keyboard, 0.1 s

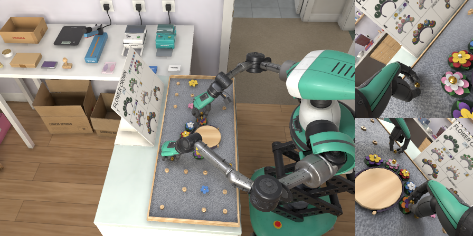R 66 1143 977, 0 100 -1, -97 0 -26, 5, tips 16 36 124, 25 56 126, 6 56 125, -10 43 56, -22 41 51. L -76 1161 761, 0 100 0, 91 0 -41, 22, tips 15 -28 125, 24 -65 126, 6 -65 125, -10 -40 66, -22 -39 60. Base. Camera 1190, -3 76 65, 100 5 0

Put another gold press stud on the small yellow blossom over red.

R> x5 L> f1
